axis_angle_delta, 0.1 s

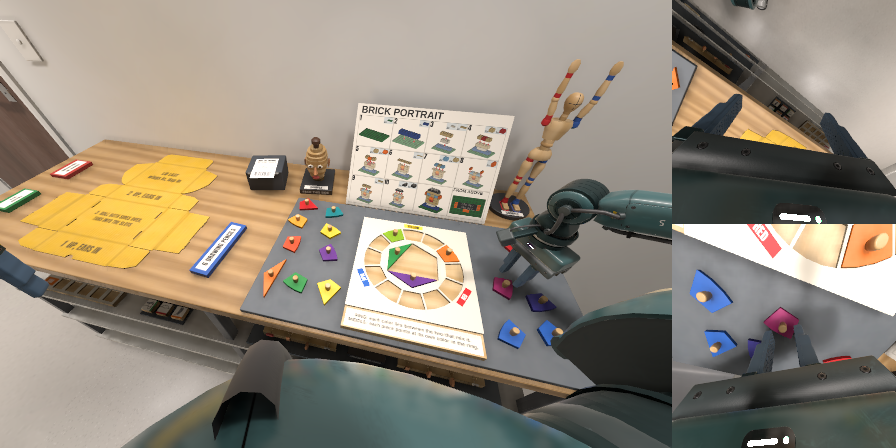R 319 -472 65, 0 0 -100, 100 9 0, 28. L 375 383 242, 0 0 -100, 0 100 0, 110. Base. Camera 108 -20 535, 69 -17 -71, -24 -97 0

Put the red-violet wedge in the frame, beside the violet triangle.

right position: -0.1 0.1 -0.6
